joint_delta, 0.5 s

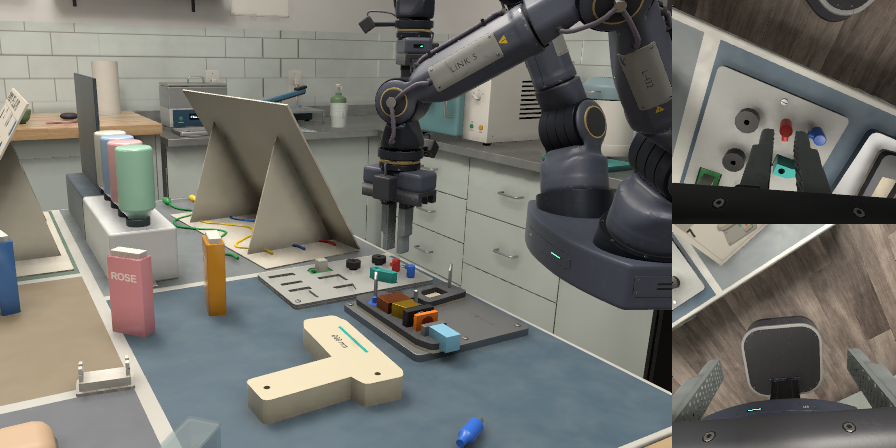R joints -29 27 6 80 -19 85 38, 444 -43 1102, 0 0 -100, 0 -100 0, 110. L joints 11 37 22 94 -39 59 -107, 499 197 904, 1 0 -100, -69 73 -1, 17. Torso joints 495. Base. Camera 652 1169 1195, -6 -96 -26, -100 5 2

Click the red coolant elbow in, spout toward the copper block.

L505526487512480463505500 B500500500
